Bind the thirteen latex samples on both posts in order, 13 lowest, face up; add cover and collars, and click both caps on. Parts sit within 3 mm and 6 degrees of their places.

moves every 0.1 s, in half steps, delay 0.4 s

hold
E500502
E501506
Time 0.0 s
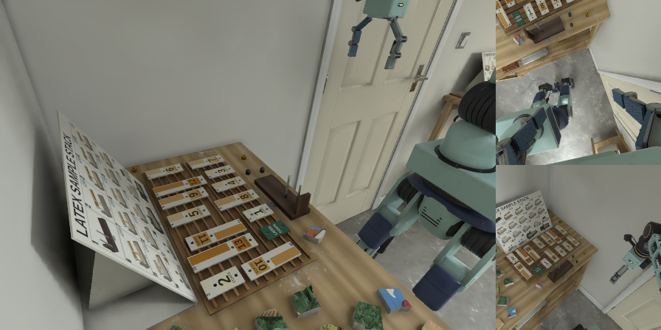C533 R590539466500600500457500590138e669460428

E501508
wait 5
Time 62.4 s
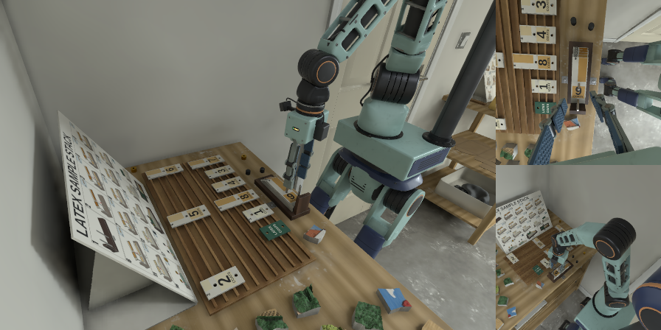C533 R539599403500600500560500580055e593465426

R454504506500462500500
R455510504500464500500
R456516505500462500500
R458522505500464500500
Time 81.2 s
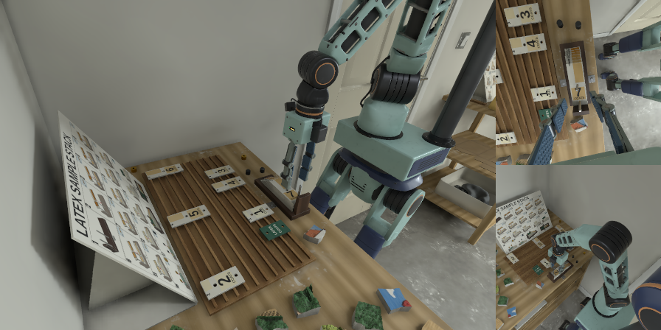C533 R539601403500600500577500564055e596465425

R412514531499462502500
R412516531499462502500
R411516528499464502500
R410516530500464500500
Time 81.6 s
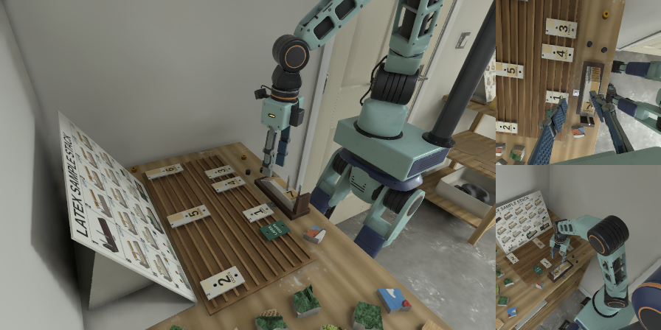C533 R522595408500600501553499584055e587468423

R412516531499462502500
R413516529499462502500
R410514530501462503500
R413516529501464503500e437544509
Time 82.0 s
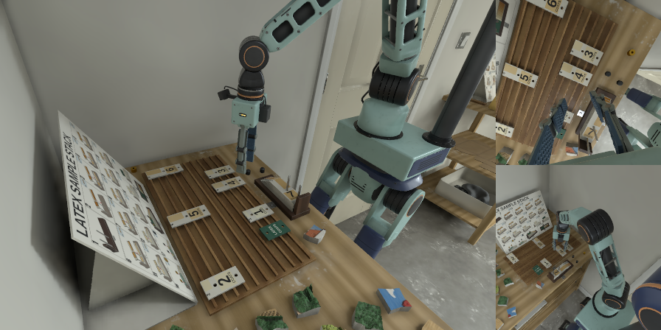C533 R503598414501600500528500596055e572474421

R413516529499464502500e437548513
R413516529499464502500
R414516530499464502500
R414514530499464502500
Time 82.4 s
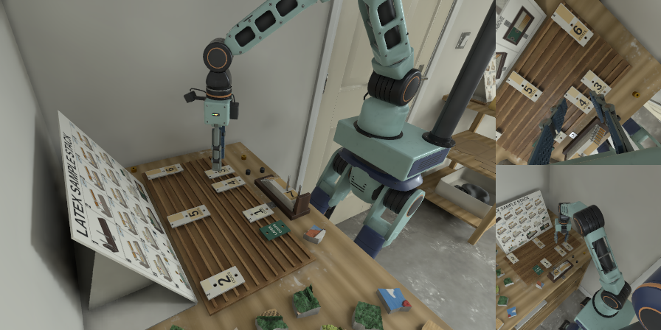C533 R484602421501600501500499600055e556483422

R418516527499466502500
R431522522499470502500
R446526517499474502500
R467526509501482503500
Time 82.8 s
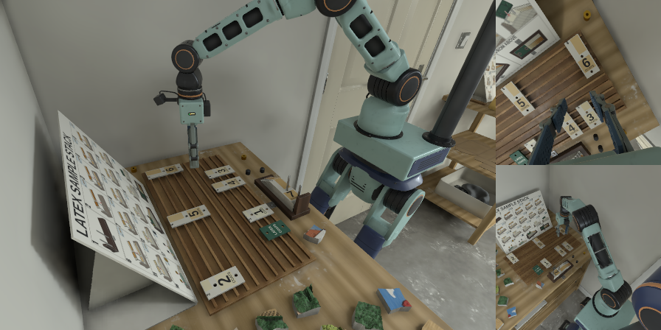C533 R467605426501600500476500597055e542495427

R485526504501488503500
R496516500
R499506502499498502500
hold
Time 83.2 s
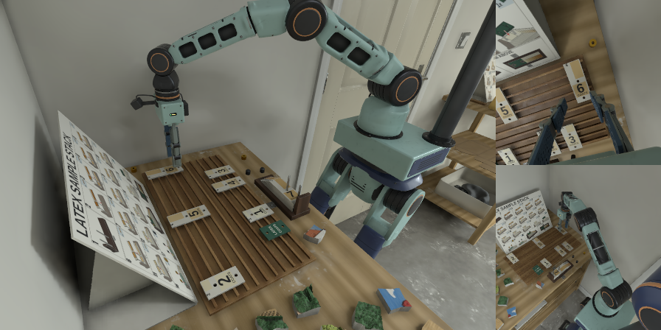C533 R450609431501600500453501588055e531509433

hold
R500512500
R499524502
R499526502
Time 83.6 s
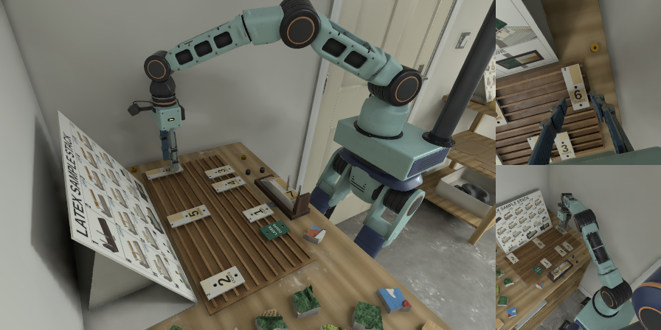C533 R447613432500600500446500584055e529512434

R500518500
R500510500
R500506500
hold
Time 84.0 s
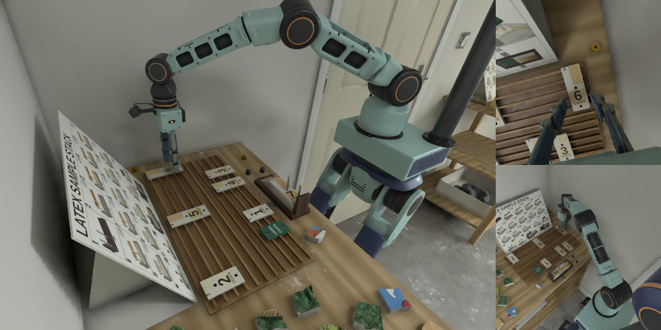C533 R447615432500600500446500584055e528513434

R500500500500500500477
hold
hold
hold
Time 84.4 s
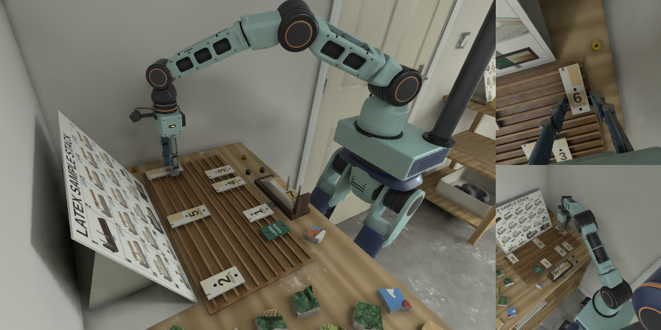C533 R447619432500600500446500584055e528514434

hold
hold
hold
hold
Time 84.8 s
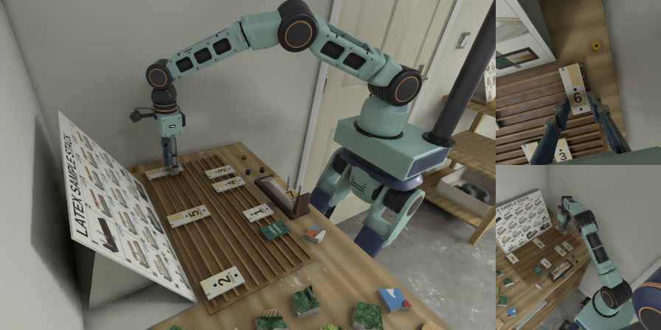C533 R447619432500600500446500584041e528514434

R505480498500504500500
R515460496500512500500
R536454488500522500500
R557460481500532500500
R567470477501536498500
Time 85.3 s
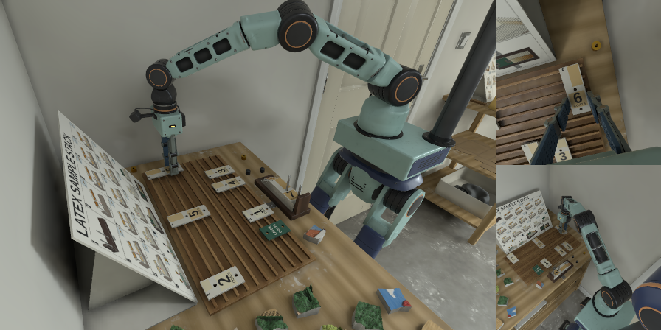C533 R447619432500600500446500584041e528514434

R572478477501536498500
R574484476501536498500
R574484476501536498500e555454470
R577484475499536497500e557456471
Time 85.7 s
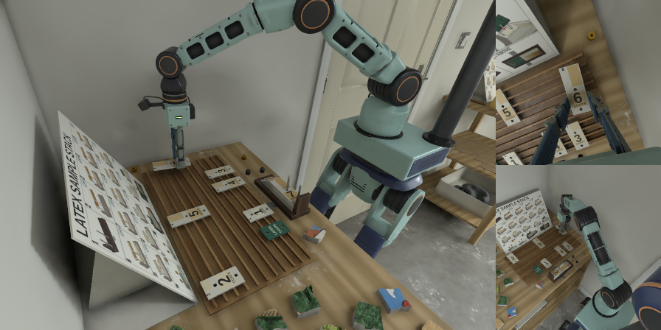C533 R456609429499600500463500593041e535503431

R576484477499536497500
R573484478501536498500
R574484476501536498500
R575482474501536498500
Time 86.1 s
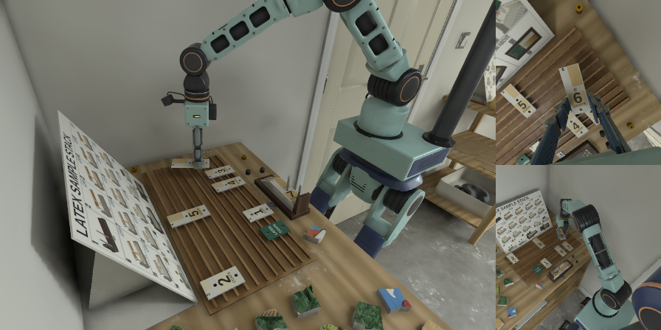C533 R473606425499600500490500599041e546491425

R575482474501536498500
R574484476501536498500
R573484478501536498500
R574484476499536497500
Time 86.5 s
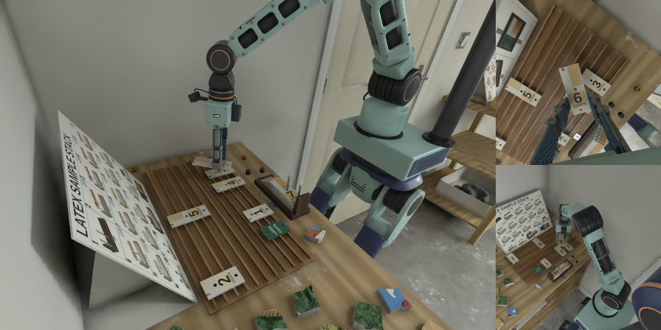C533 R489602420500600500517500598041e559482420

R575484474499536497500
R574484476501536498500
R574484476501536498500
R575486474500538500500
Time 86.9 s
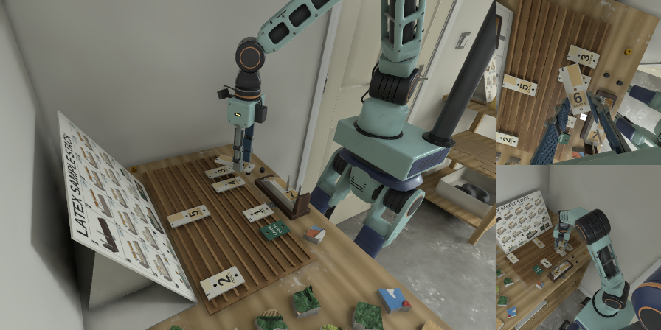C533 R505598415500600500544500590041e572474419

R574488476501536498500
R567490477501532498500
R558492482501528498500
R543496487501522498500
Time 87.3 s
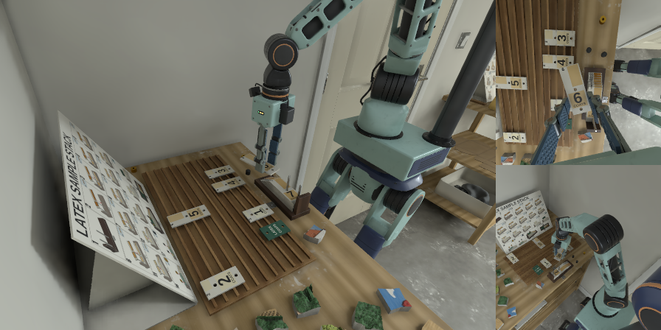C533 R522595410500600500566500575041e586468422

R531498490498514499500
R515498496498508499500
R504498500
hold
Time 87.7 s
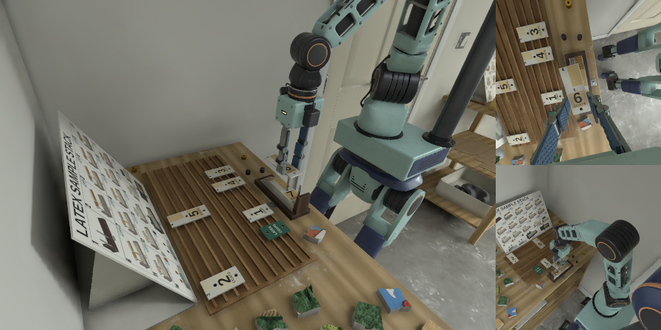C533 R536593406500600501582500558041e596464427

R501500498
hold
hold
hold
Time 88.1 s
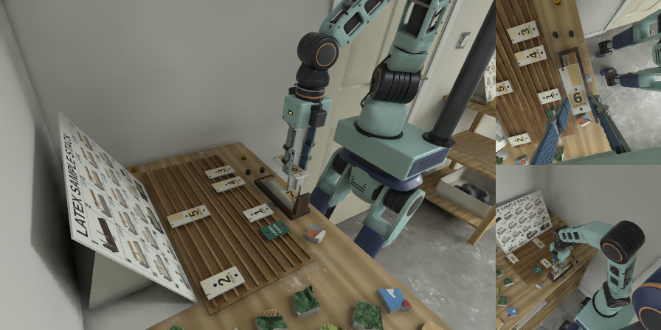C533 R538592405500600500585500553041e598463429

R505514494
R508526486
R508528488502500501500
R503522497
R500520500
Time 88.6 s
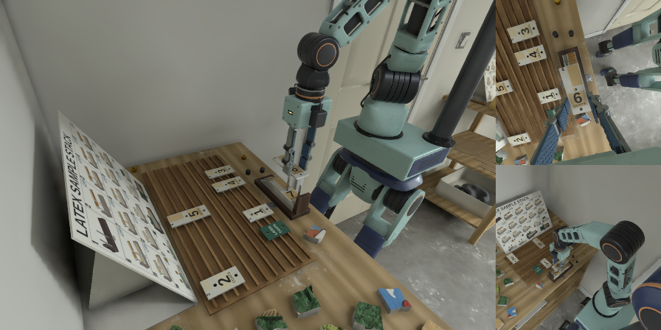C533 R539592405500600500584500554041e598463429

R498522499
R500530500e491514472
R500540500
R500544500
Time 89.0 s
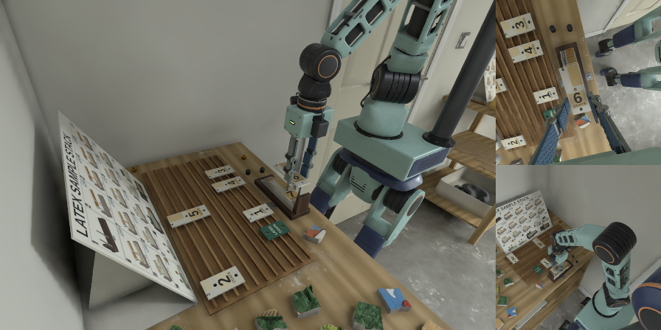C533 R540598403500600501584499554041e597465424

R500542500
R500530500
R502516501
R502506501
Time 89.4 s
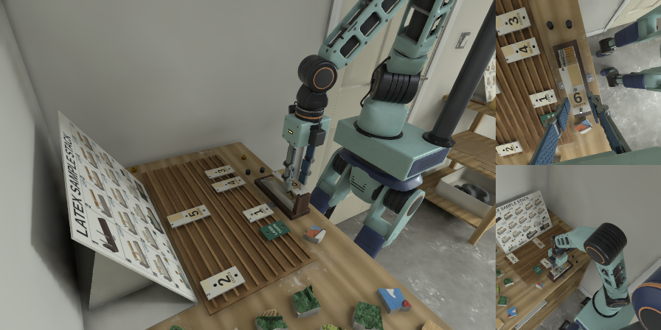C533 R540604403500600501584499554041e595468418

hold
R500500500
hold
R500500500500500500514
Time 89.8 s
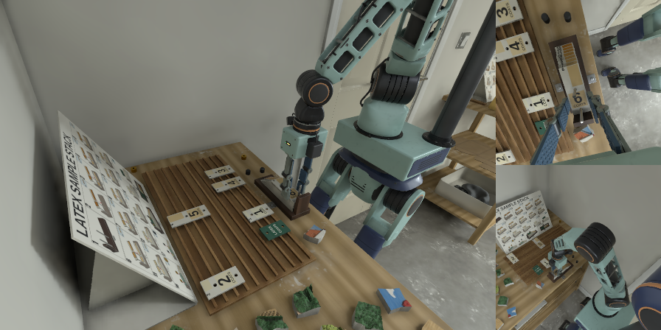C533 R540611403500600501584499554041e591471414

hold
hold
hold
hold
hold
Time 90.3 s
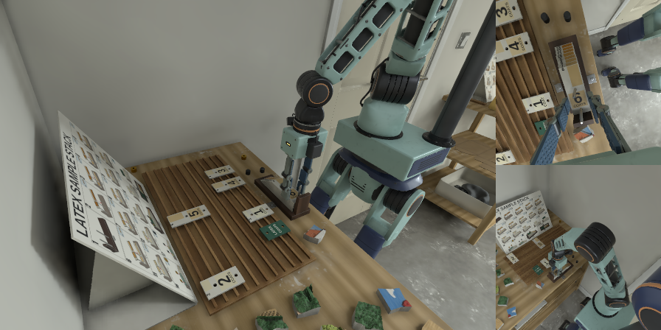C533 R540611403500600501584499554044e591471414

R500478500500494500500
R500454500500484500500
R500436500500474500500
R496434500500466500500
R476448494500462500500
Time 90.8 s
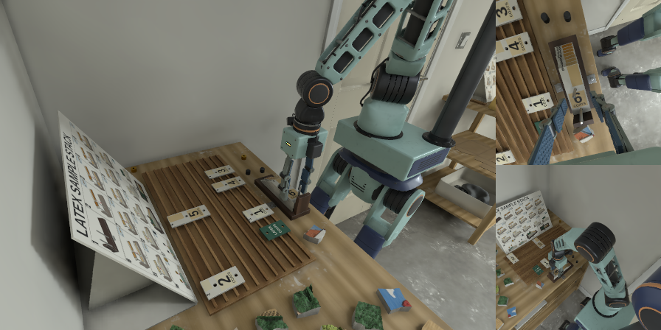C533 R540611403500600501584499554055e591471414

R453466488500460500500
R438488483503462499500
R431504482503462499500
R429512482500460500500
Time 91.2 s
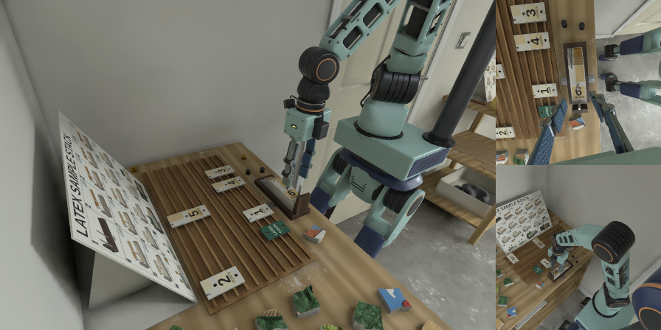C533 R539597403500600500571500571055e596465424

R432514480497462501500
R434516481499462502500
R432518480499462502500
R431518482500462500500
